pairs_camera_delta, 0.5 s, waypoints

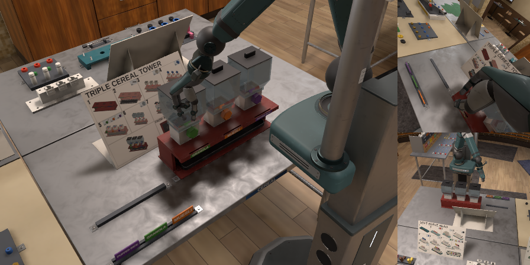R -31 -47 1106, 19 90 39, -83 -6 55, 6, tips 15 31 124, 16 62 125, 6 44 75. Base. Camera 1811, -4 -75 -66

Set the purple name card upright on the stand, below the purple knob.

position x=-96 y=+173 z=-29 rotation rx=-6.0 ry=+15.5 rz=-4.6 grip=-1 thumb thumb_x=+0 thumb_y=+0 thumb_z=+0 index index_x=+0 index_y=+0 index_z=+0 middle middle_x=+0 middle_y=+0 middle_z=-1
